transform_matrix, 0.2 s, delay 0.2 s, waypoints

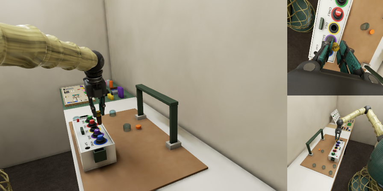R 631 -260 226, 4 24 -97, 100 -7 2, 22. Base. Camera 435 -1068 538, 45 84 -30, 87 -48 -5
matrix: 0.064 0.997 0.038 0.631 0.969 -0.071 0.235 -0.260 0.237 0.022 -0.971 0.226; gripper: 0.022
base: 0.000 0.000 0.000

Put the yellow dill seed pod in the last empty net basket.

matrix: 0.058 0.998 0.026 0.620 0.970 -0.063 0.235 -0.197 0.236 0.012 -0.972 0.211; gripper: 0.021
